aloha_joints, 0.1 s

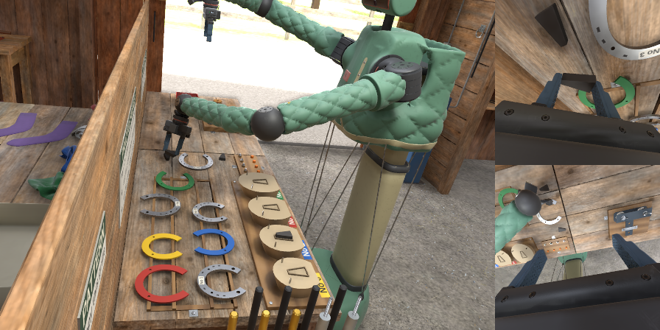R joints 111 51 -95 104 -75 98 -127, 755 -269 1370, 0 0 -100, 0 -100 0, 110. L joints 72 12 -91 74 -126 91 118, 890 -40 914, 23 31 -92, -80 60 0, 51. Torso joints 826. Base. Camera 976 1531 1664, -24 -86 -44, -97 19 15
[1.255, 0.216, -1.594, 1.299, -2.207, 1.582, 2.062, 0.47, 1.940, 0.890, -1.653, 1.811, -1.305, 1.712, -2.212, 1.00, 0.826, 0.000, 0.000, 0.000]

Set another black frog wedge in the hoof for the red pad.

[1.240, 0.338, -1.578, 1.476, -2.190, 1.657, 2.176, 0.43, 1.939, 0.892, -1.653, 1.810, -1.306, 1.712, -2.214, 1.00, 0.826, 0.000, 0.000, 0.001]
